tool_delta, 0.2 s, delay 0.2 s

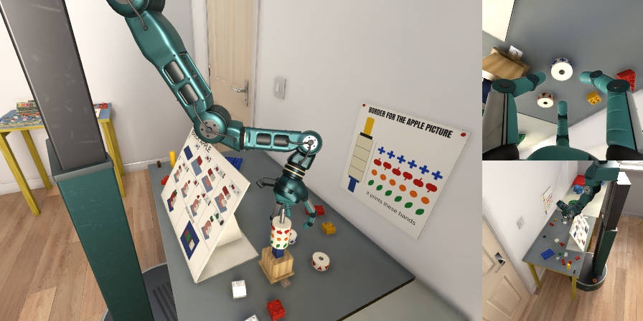R 163 492 544, 15 99 -4, 84 -11 54, 63, tips 0 -40 152, 35 20 152, -35 20 152. Base. Camera 1304, 1 47 88, 100 -2 0

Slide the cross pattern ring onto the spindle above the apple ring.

R505494518500500504501t500500500i501500500m500500500 B500500500
